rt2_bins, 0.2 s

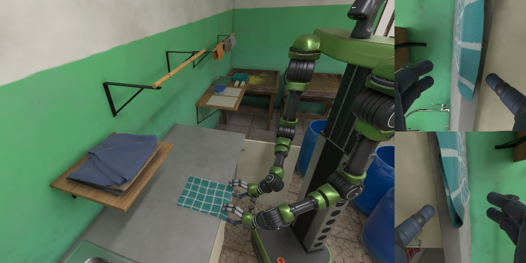R 487 -30 916, 93 -36 -9, 8 -3 100, 69, tips 0 -43 145, 12 43 146, -12 43 147. L 567 109 916, 81 -57 -9, -7 6 -100, 70, tips 0 44 146, 12 -43 147, -12 -43 146. Base. Camera 774 696 1838, -12 -82 -56, -98 18 -5

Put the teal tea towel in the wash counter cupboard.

0 129 127 131 128 128 128 125 128 132 128 128 125 128 128 126 128 130 127 131 128 128 128 124 128 124 128 128 131 128 128 131 128 128 128 128
